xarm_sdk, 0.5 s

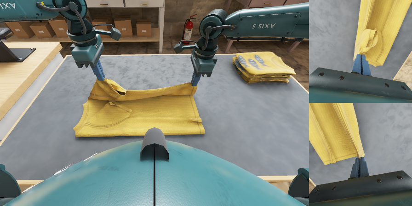R 481 -161 935, 0 0 -100, 100 0 0, 2. L 453 190 991, 0 0 -100, -100 -1 0, 2. Base. Head 0 52. Camera 104 0 1280, 62 0 -79, 0 -100 0
right.set_servo_cartesian([481.5, -160.7, 935.3, 180.0, 0.0, 89.9])
right.set_gripper_position(17)
left.set_servo_cartesian([453.2, 190.1, 990.9, 179.7, -0.1, -89.5])
left.set_gripper_position(16)
base.move(0.0, 0.0, 0.0)
head.move(0.0, 51.9)

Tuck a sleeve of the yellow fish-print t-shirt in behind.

right.set_servo_cartesian([509.9, -160.6, 920.5, 179.9, 0.0, 89.8])
right.set_gripper_position(0)
left.set_servo_cartesian([497.5, 191.1, 976.6, 179.9, 0.0, -89.6])
left.set_gripper_position(0)
